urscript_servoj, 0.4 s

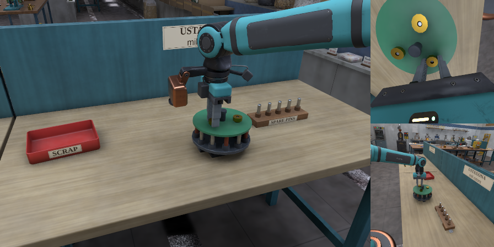R joints 8 -4 109 0 75 -62, 600 -73 914, 1 1 -100, -81 59 0, 27. Base. Camera 225 545 1294, 53 -70 -48, -79 -61 0
servoj([0.1388, -0.0782, 1.9084, 0.0072, 1.3030, -1.0865])
rq_move(193)
set_base([0.000, 0.000, 0.0000])

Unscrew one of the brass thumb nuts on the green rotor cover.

servoj([0.1417, -0.0797, 1.9082, 0.0037, 1.3088, -2.1616])
rq_move(255)
set_base([0.000, 0.000, -0.0002])
